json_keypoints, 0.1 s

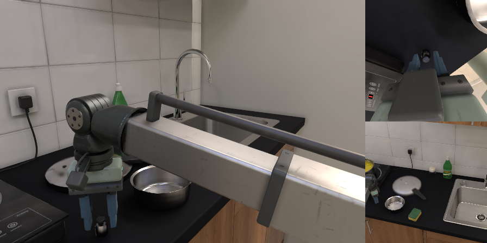R 567 668 34, 0 0 -100, 0 -100 0, 37. Camera 71 587 366, 95 -16 -26, -17 -99 -1
{"arm": {"points": [566.6, 668.5, 154.1, 566.7, 697.1, 34.1, 566.7, 639.8, 34.1]}}

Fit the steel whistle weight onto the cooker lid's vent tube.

{"arm": {"points": [566.8, 669.5, 138.1, 566.8, 698.0, 18.1, 566.8, 641.0, 18.1]}}
